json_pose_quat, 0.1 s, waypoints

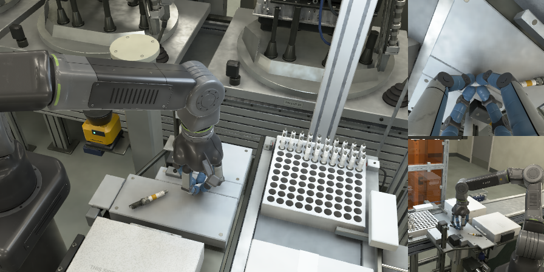R 114 -428 897, 0 0 -100, 20 98 0, 11, tips 0 -13 146, 12 -1 145, -1 13 145, -13 2 145. Camera -413 -591 1568, 69 20 -69, 28 -96 1
{"arm": {"position": [0.114, -0.428, 0.897], "rotation": [0.001, -0.098, -0.995, 0.001], "gripper": 0.011, "thumb": [0.000, -0.013, 0.146], "index": [0.012, -0.001, 0.145], "middle": [-0.001, 0.013, 0.145], "ring": [-0.013, 0.002, 0.145]}}

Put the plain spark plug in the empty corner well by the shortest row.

{"arm": {"position": [0.112, -0.458, 0.902], "rotation": [0.001, 0.202, -0.979, 0.001], "gripper": 0.000, "thumb": [0.000, -0.009, 0.144], "index": [0.008, 0.002, 0.143], "middle": [0.002, 0.009, 0.144], "ring": [-0.007, -0.002, 0.143]}}
